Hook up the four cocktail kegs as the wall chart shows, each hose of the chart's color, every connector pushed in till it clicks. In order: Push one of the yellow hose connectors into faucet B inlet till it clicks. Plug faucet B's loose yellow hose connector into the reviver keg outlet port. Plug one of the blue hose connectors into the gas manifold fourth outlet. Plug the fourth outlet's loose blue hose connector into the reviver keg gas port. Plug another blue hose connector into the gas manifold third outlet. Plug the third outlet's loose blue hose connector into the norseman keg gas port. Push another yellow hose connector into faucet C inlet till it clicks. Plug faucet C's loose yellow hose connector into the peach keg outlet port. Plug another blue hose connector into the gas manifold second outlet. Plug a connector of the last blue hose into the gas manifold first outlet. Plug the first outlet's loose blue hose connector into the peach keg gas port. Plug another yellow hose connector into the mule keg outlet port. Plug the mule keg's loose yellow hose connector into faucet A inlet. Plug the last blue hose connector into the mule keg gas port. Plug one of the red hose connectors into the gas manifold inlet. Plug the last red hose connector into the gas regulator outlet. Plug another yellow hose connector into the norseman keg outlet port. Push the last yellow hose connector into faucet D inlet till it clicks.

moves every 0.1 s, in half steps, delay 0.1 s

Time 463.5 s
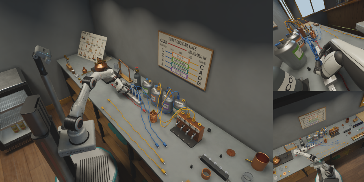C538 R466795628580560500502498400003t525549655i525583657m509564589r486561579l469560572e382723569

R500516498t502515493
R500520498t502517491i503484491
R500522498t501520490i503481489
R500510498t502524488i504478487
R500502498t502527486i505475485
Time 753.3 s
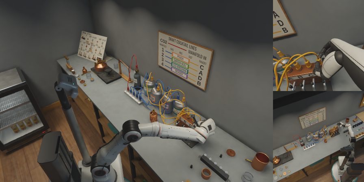C538 R600766482484568572596495527008t526545653i525584656m509564589r485561579l469559572e480700412

R506488461t498492501i499509500m500497510r500498508l501497507
R511486440t498498500m500499510r500499506l501499504
R514482426t499502499m500500508r500500504l501498507
R507472435r500500503l501499506
R493462455r500500503l501498504
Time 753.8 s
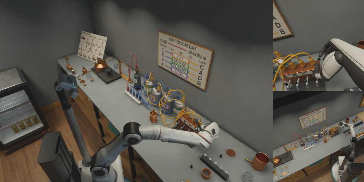C538 R603763468484567572596495526019t524538654i524594656m509561603r486557588l469556581e481700407

R473460455t500501500m500500501r500500503l501500502
R455462441500498498500r500500503
R438472430r500500503l500500501
R427478428
R425476424
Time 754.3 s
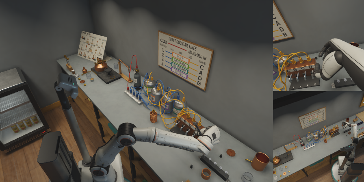C538 R592754452485567572596494526018t524539654i524595656m509561605r486557593l470555584e469692402

R431472423
R435472425498498502500
R438472429498498504500
R443474438
R448480446
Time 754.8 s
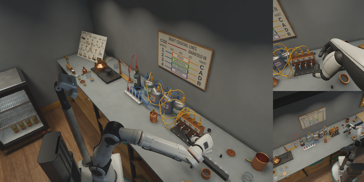C538 R575747432485567572597494525018t524539654i524595656m509561605r486557594l469555585e454686399

R459484458
R472488469
R484494484
hold
hold
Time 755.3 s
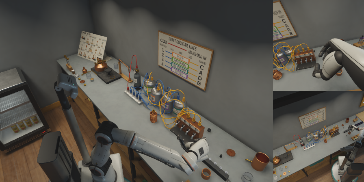C538 R567743423484567572596495526018t524539654i524595656m509561605r486557594l469555585e450685398

hold
hold
hold
hold
hold
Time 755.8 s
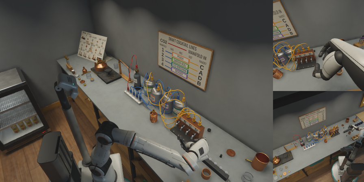C538 R567743424484567572596495527018t524539654i524595656m509561605r486557594l469555585e451685398

hold
hold
hold
hold
hold
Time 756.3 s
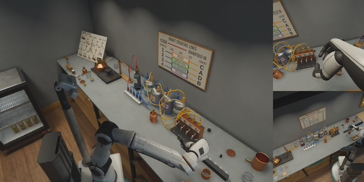C538 R567743424484567572596495527018t524539654i524595656m509561605r486557594l469555585e451685398

done
